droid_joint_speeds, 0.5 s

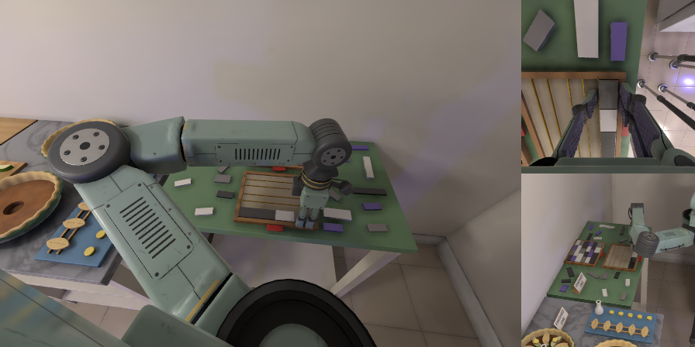R joints -76 104 80 139 74 86 11, 536 22 834, 0 0 -100, -97 -26 0, 37. Torso joints 586. Base. Head 22 48. Camera 229 29 1314, 62 25 -74, 37 -93 0

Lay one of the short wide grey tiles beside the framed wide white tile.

[0.07, 0.02, -0.07, -0.14, -0.07, 0.08, 0.20, 0.69, 0.000, 0.000, 0.000, 0.000, 0.00, 0.00]
